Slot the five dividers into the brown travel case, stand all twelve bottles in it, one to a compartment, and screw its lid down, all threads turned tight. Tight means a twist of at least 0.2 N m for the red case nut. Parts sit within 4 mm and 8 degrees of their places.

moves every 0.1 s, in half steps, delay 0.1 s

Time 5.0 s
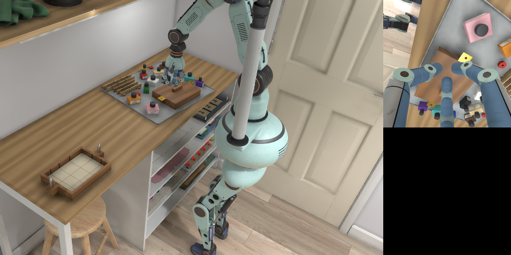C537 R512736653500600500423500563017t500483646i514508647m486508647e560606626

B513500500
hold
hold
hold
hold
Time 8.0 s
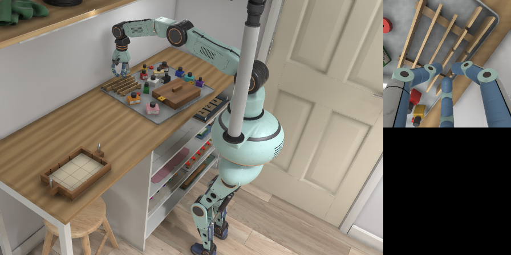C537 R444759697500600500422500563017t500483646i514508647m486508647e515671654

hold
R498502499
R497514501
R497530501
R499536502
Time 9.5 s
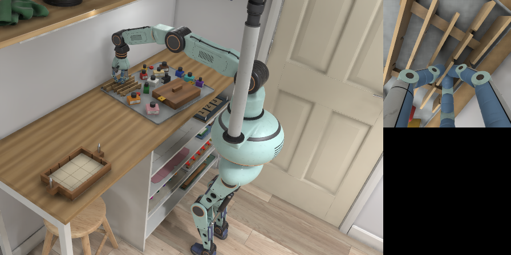C537 R443770697500600500422500563001t500489646i506504646m494504646e514679655

R500486500i481488486
R500472500t500516491m518489486
R500456500
R502450501
R503456499
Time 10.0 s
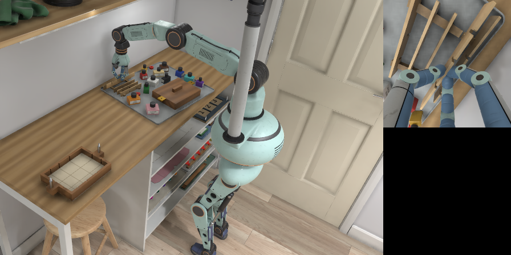C537 R443762697500600500422500563000t500490646i505504646m495504646e515673655

R500472500
R498486499
R500496500
hold
hold
B499500500
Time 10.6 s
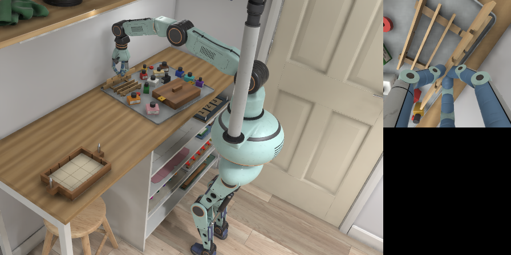C537 R443758697500600500422500563000t500490646i505504646m495504646e515671654

B493500500
B485500500
B483500500
B490500500
B498504500
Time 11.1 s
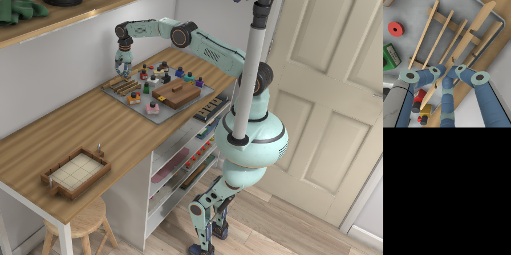C537 R449757693500600500422500563000t500490646i505504646m495504646e520671651

B501510500
B501518500
B500525500
B500529500
B500532500
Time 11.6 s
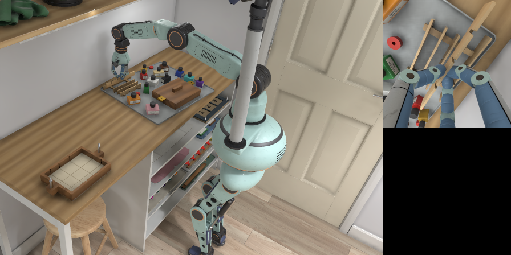C537 R441758684500600500422500563000t500490646i505504646m495504646e514671643

B500532500
B499531500
B499528500
B500524500
B500518500
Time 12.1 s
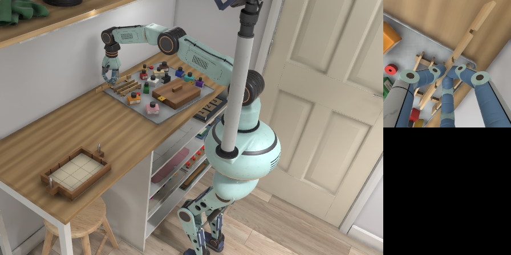C537 R433758671500600500422500563000t500490646i505504646m495504646e505671629

B500511500
hold
hold
hold
hold
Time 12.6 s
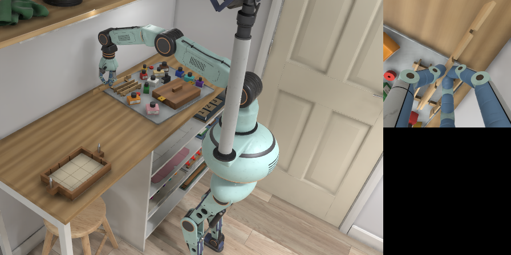C537 R432758670500600500422500563000t500490646i505504646m495504646e504671627

hold
hold
hold
R499490485
R497482463
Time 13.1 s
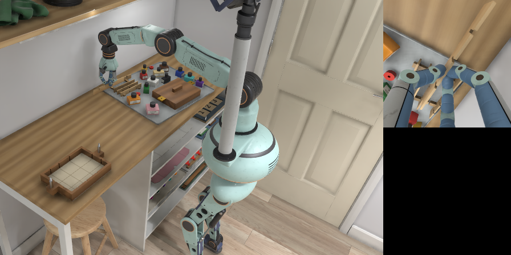C537 R432757668500600500422500563000t500490646i505504646m495504646e504669626

R494484430500498500500
R494492402
R492496384498498499500
R491498375498496499500
R491500371498496499500
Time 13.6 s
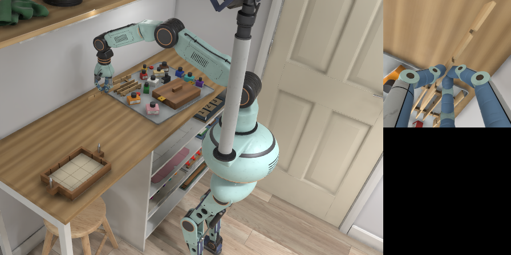C537 R430755641500600500421500561000t500490646i505504646m495504646e503653613

R491500369498496499500
R491500371
R489500370498498499500
R491500371496496500500
R491500369
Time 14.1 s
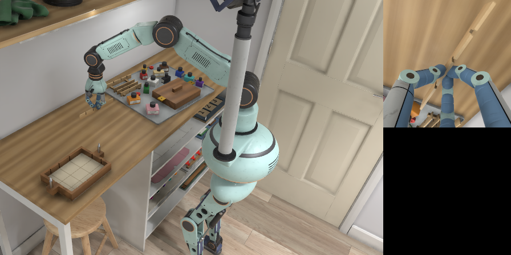C537 R428755606500600499419501558000t500490646i505504646m495504646e501646595

R491500371498498499500
R490500372498496499500
R491500371
R491500369498498499500
R492500373498496499500
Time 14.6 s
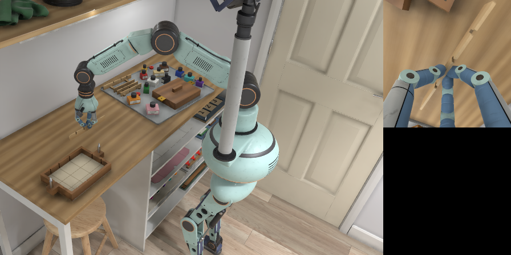C537 R425755570501600498417502556000t500490646i505504646m495504646e499646577

R491500371497496501500
R491500371497498501500
R492500373498498499500
R492502384498496499500
R493504399
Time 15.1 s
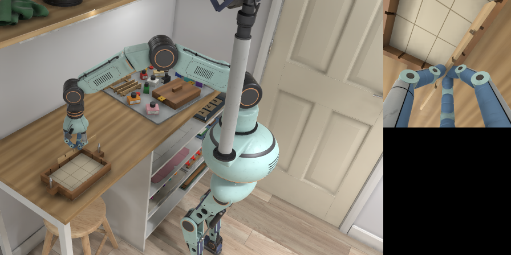C537 R423755535501600497416502554000t500490646i505504646m495504646e498654559

R495510432497498501500
R498516461
R498510482
hold
R499500502
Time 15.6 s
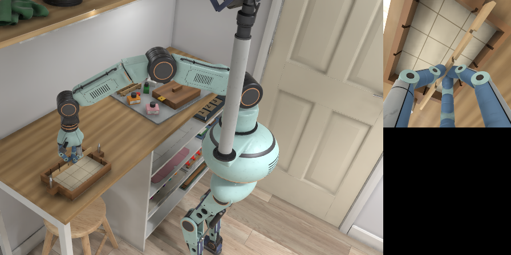C537 R423757524501600496415503553000t500490646i505504646m495504646e497659553

hold
hold
R500500500
R502502501
R504506500498500499500
R504508500
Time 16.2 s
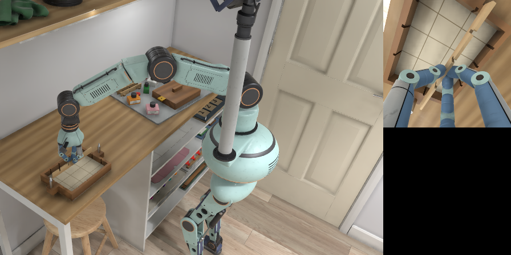C537 R423758525501600495415503553000t500490646i505504646m495504646e497659554

R504510500498500499500
R506510500496500499500
R504510500
R500508500
R498506499500498500500
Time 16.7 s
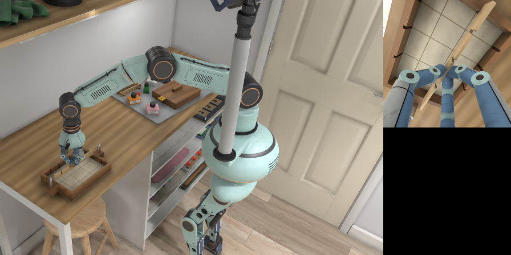C537 R424760525502600494415505553000t500490646i505504646m495504646e497659554

R497502501
R497500503500498500500
R497500503500496500500
R497504503
R499506502
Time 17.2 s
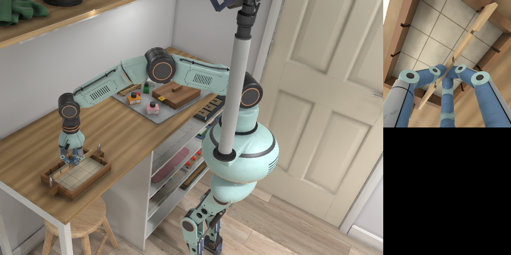C537 R423761525502600494414505551000t500490646i505504646m495504646e496660555

R501506503
R501506503500504500500
R502504501
R503504499502502501500
R503502497503500499500
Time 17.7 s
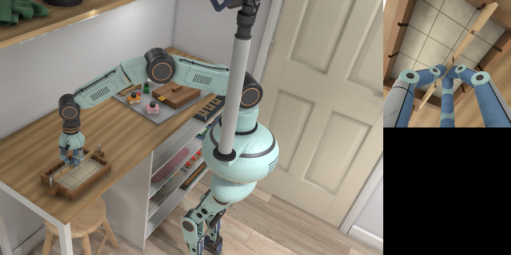C537 R424762525501600495415504552000t500490646i505504646m495504646e496661554

hold
R503500499503500499500
R503500497
R503502499503500499500
R500500500
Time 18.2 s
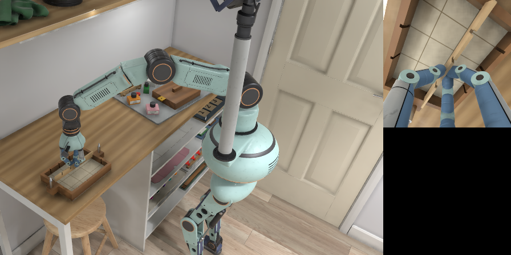C537 R424763525503600496415504552000t500490646i505504646m495504646e496661553

R497500501
hold
R497502501
hold
hold
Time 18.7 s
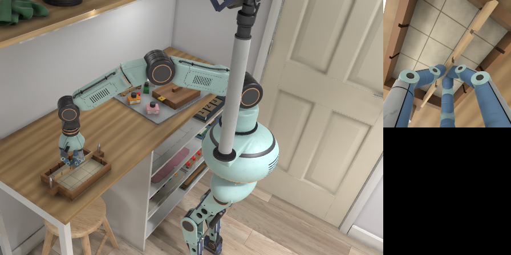C537 R424763525503600496415504552000t500490646i505504646m495504646e496662553

hold
R499498502501500498500
R497498501503500497500
R495500502
hold
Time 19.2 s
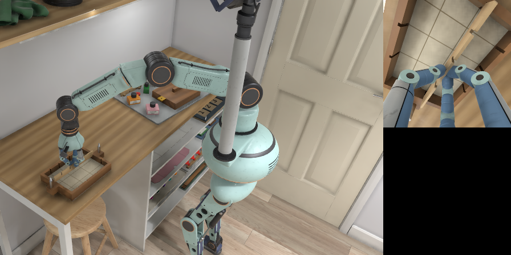C537 R423762525504600498415505552000t500489646i505504646m495504646e496664553

Rm518489487
R500500500
R501500498
R503500499
R503500497
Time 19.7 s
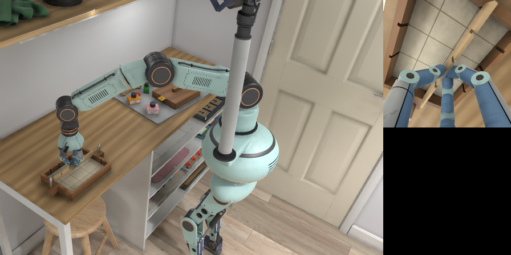C537 R424762525504600498415505552000t500490646i505504646m495504646e496663553

R505500498
hold
R503500499
hold
R500500500
R497502501
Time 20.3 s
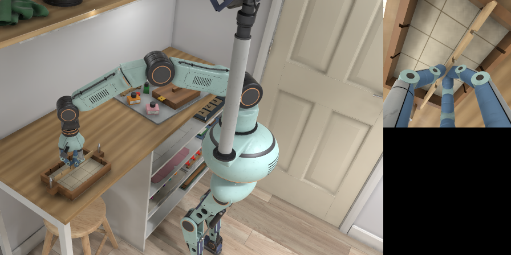C537 R424762525504600498415504553000t500490646i505504646m495504646e496663553

hold
hold
hold
R500502500497500501500
R500504500
R500508500
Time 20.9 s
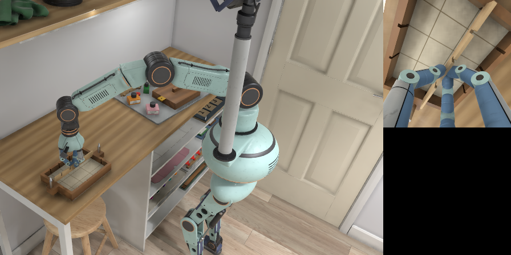C537 R424763525504600497415505552000t500490646i505504646m495504646e496663553

R498510499
R500510500
R500510500
R500512500
R500512500
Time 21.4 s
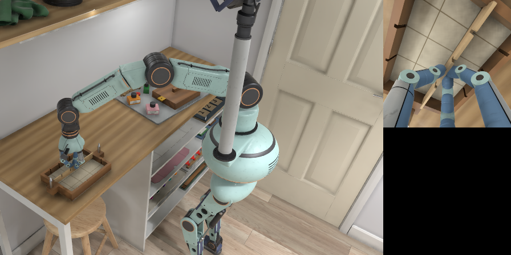C537 R424766525504600497415505552000t500490646i505504646m495504646e495665553

R500508500
R500506500
R500504500t500513493i486491490m514491490
Rt500504497i497497496m503497496
Rt500497500i506502500m494502500
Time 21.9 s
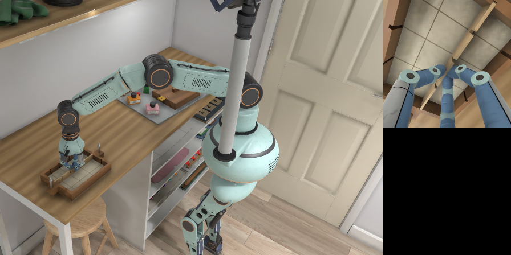C537 R424767525504600497415505552000t500489646i505504646m495504646e495666553

Rt500495500i507503501m492503501
hold
Ri505502501
Ri502501501
R500492500t500499500i502501500m498501500
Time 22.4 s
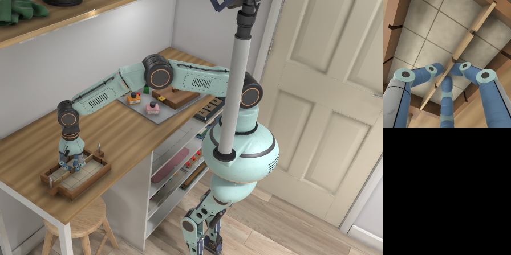C537 R424768525504600497415505552014t500484646i513507646m487507646e495666553

R500474500
R500462500m499501500
R500460500
R500470500
hold
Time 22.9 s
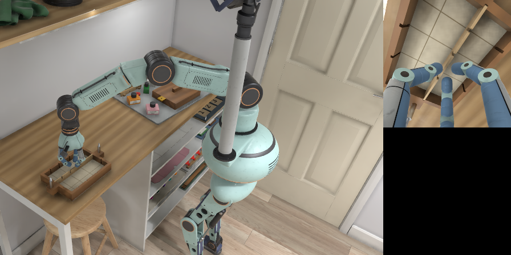C537 R424760525503600497415505552017t500484646i514508646m486508646e496661553

R500498500
hold
hold
B500498500
B501492500
B502484500
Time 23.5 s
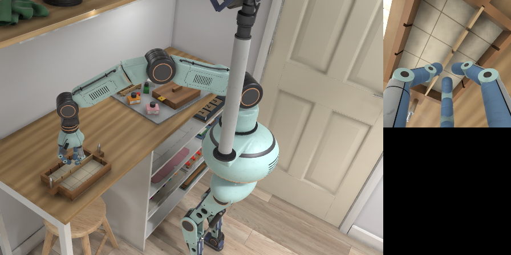C537 R424759525504600497415505552017t500484646i514508646m486508646e497661555

B503479500
B503479499
B502486499
B502495500
B505500500
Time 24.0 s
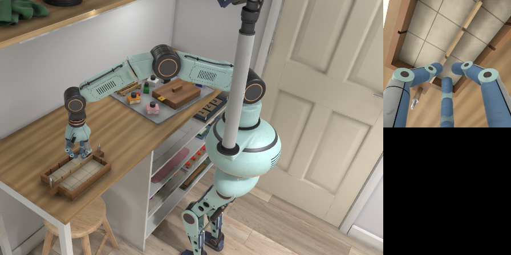C537 R428759535503600496415505553017t500484646i514508646m486508646e501661563

B509501500
B508501500
hold
hold
hold
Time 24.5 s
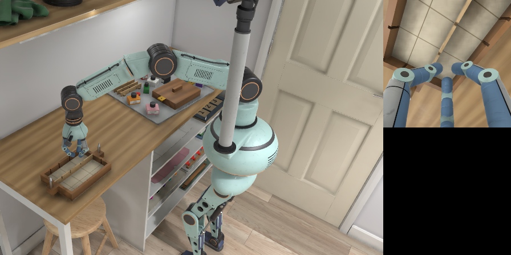C537 R425759536504600497415505553017t500484646i514508646m486508646e498661564

hold
hold
hold
hold
R503500520
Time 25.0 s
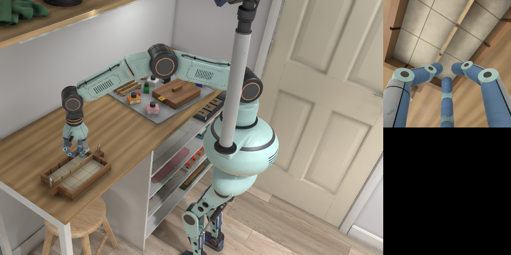C537 R425759536504600497415505553017t500484646i514508646m486508646e498661564

R503500548502500501500
R507498579501502503500
R508500603503502503500
R510500621503502503500
R511500630503504503500
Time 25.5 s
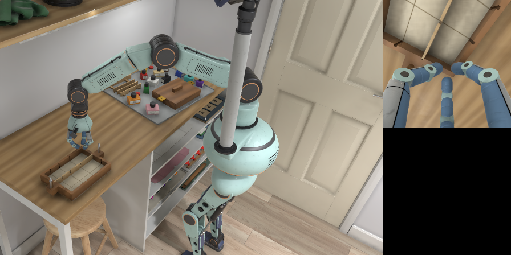C537 R427759555501600498416502554017t500484646i514508646m486508646e499651576

R512498635505504504500
R512498633505502504500
R512500633505502504500
R510500632505504504500
R510500632
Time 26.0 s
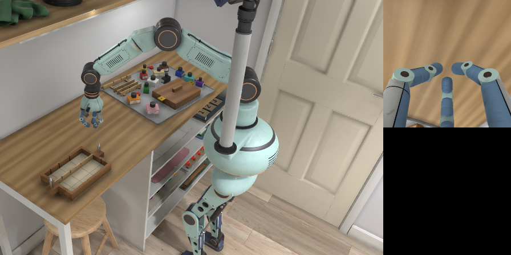C537 R430759592497600501417497556017t500484646i514508646m486508646e502644594

R510500632503502503500
R512500633505502504500
R512500633505504504500
R512500635505504504500
R510500632505502504500
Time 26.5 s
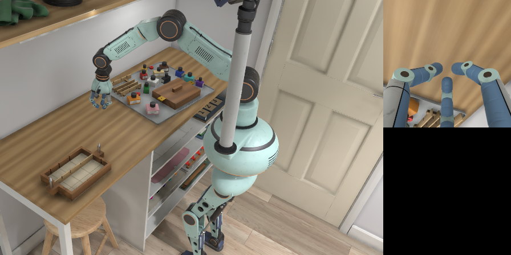C537 R433759629494600504419493558017t500484646i514508646m486508646e505645612

R510498632505502504500
R512498633505504504500
R512500633505504504500
R512502633505502504500
R512500635504502506500
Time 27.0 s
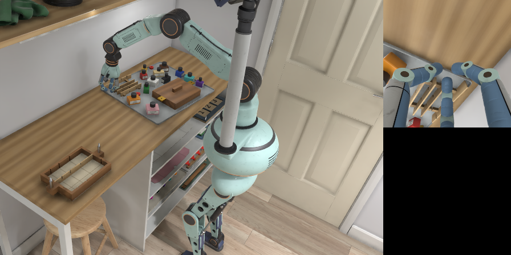C537 R436759669490599508421487560017t500484646i514508646m486508646e508652630

R513500631504502506500
R511500619503504503500
R509502602503502503500
R505510572
R504516542503502503500
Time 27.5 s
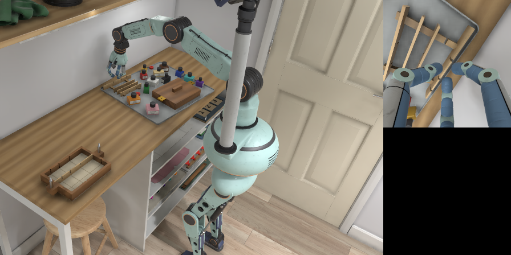C537 R438759697487599510422484561017t500484646i514508646m486508646e511666644

R502512518
R499502504502500501500
hold
R500500500
R500502500
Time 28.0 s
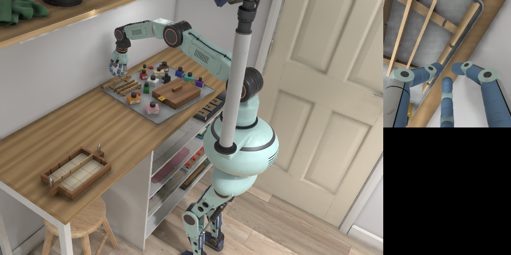C537 R438761701486598511423482561017t500484646i514508646m486508646e512668645

R500512500
R498524499
R497532501
R499532502t500505500i496498500m504498500
R500526500
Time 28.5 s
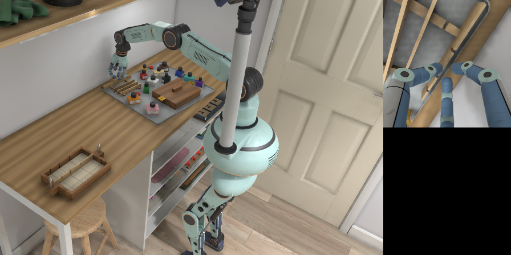C537 R438767701486598511423483561016t500484646i514508646m486508646e511673646

R500522500i496498500m504498500
R500512500t500505500i496498500m504497500
Rt500499500i496497500m504497500
Rt500499500i496497500m504497500
Ri495497499m505497499
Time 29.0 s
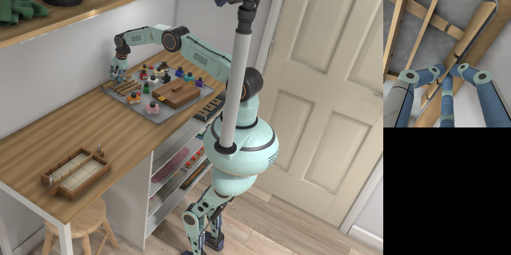C537 R438770701486598511423482561006t500487647i508505647m492505647e511675646

Rt500501499i497498499
Rt500508497i493495495m508495495
R500498500t500514493i486491489m515491489
R500480500t500518491i481489485m519488485
R501454498
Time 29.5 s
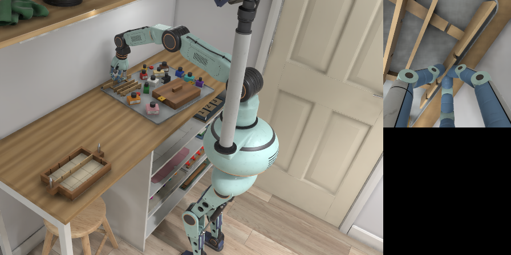C537 R438769701486598511423482561000t500488646i506503645m495503646e511673646

R501428492500496500500i482489487
R500414478501490498500
R498416454501478496500
R499430429503464493500
R498454403503452491500
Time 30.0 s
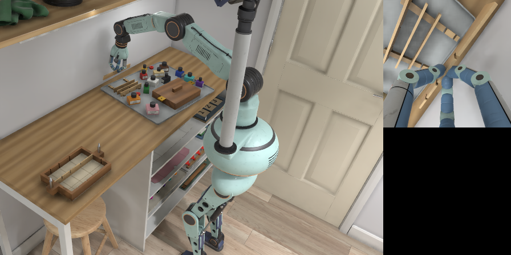C537 R438748692487599510413483547000t500489646i505503645m495503646e513654639

R496476385503442491500
R497490375503436491500
R497498371503434491500
R497500371503434491500
R497500371503434493500
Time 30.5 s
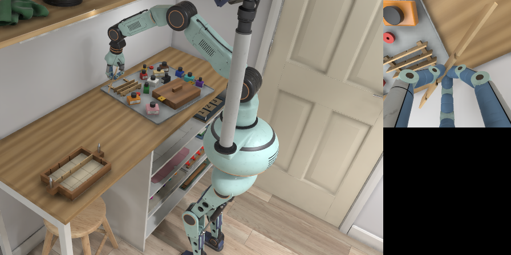C537 R437745658489599508401490489000t500489646i505503645m495503646e513638622

R498500369501434492500
R496502368501434492500
R495500370503434493500
R497500371503434493500
R498500369500434494500
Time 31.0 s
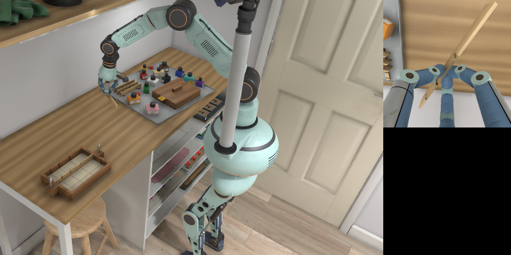C537 R437745621492600505427498432000t500489646i505503645m495503646e512632606

R497502371500434494500
R497500371500434496500
R498500369500434496500
R498500369500434496500
R497500371500434496500
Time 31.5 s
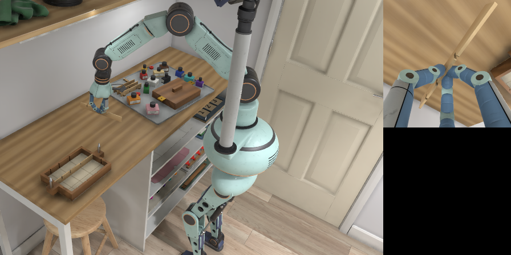C537 R437745585494600502482501402000t500489646i505503645m495503646e511631589

R495500370498434495500
R496500368497432497500
R497500371498434499500
R499500371498434499500
R498500369496434499500
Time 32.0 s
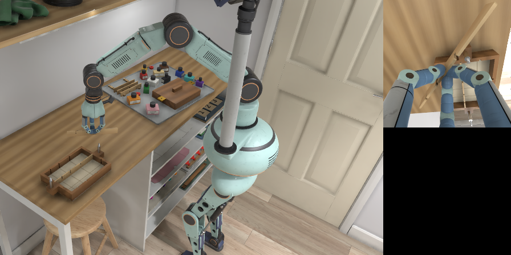C537 R436745549497600499544500410000t500489646i505503645m495503646e509636572

R496502373496436499500
R497506388498442499500
R498514408497452501500
R498534431496464500500
R499550452498476499500
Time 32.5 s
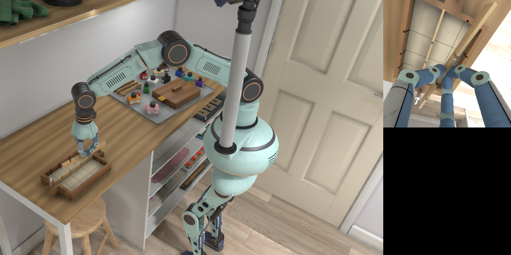C537 R436750520500600496583498444000t500489646i505503645m495503646e506647558

R499552474498486499500
R499542491
R500522500
R501506503
hold
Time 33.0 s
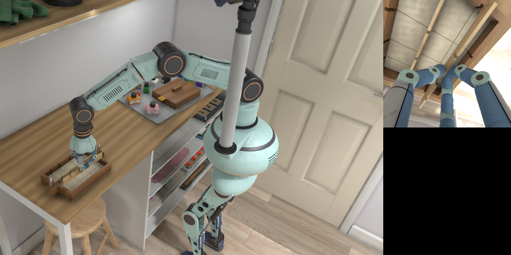C537 R436758518500600495585497448000t500489646i505503645m495503646e504654555

hold
hold
R501504498503500503500
R501510498504498506500
R501512496504498508500
R501510496
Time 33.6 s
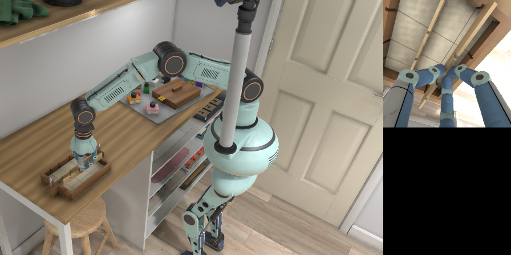C537 R436759517498600497586501449000t500489646i505503645m495503646e505653554

R501508498501500503500
hold
R497504501500498500500
R495502502
R495502502500498500500
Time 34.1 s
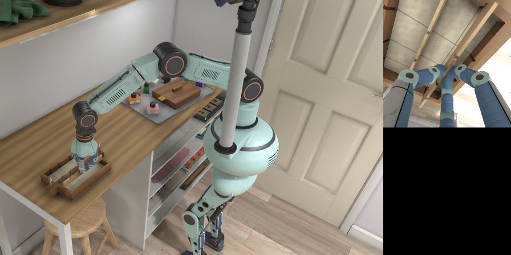C537 R435761517496600498586502449000t500489646i505503645m495503646e504654554

R497502503
R499504502500496500500
R501506503500498500500
R501506503500504500500
R501506503
